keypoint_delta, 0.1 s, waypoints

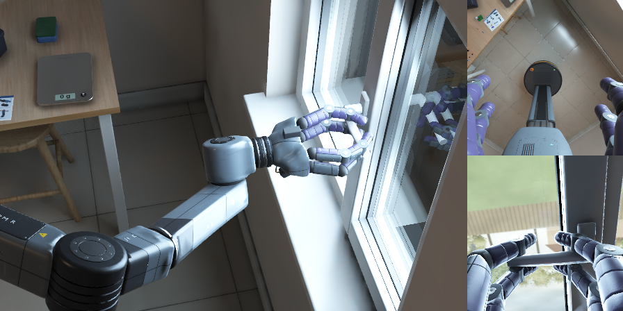R 248 1106 1006, 98 -1 21, -21 -9 97, 25, tips 22 -21 176, 22 23 177, -22 20 176, -22 -20 176. L -502 861 1182, 0 100 0, 85 0 -53, 151, tips 22 88 176, 22 -88 176, -22 -88 176, -22 88 176. Camera 2431, 0 76 65, 100 -1 0

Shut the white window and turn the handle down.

R500518500499504506500504497t500500500i500498499m500500500r500499500 L492500498
